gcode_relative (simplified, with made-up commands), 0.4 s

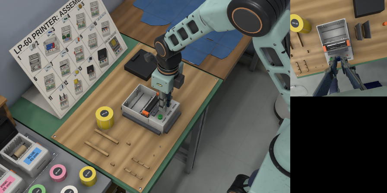R 455 -32 91, 1 0 -100, 1 -100 0, 14. Base. Camera 120 628 1093, 32 -52 -79, -85 -53 0

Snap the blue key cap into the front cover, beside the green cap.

G91 G1 X-1.0 Y-2.1 Z-1.6 A0.1 B0.0 C-0.6 S8.1
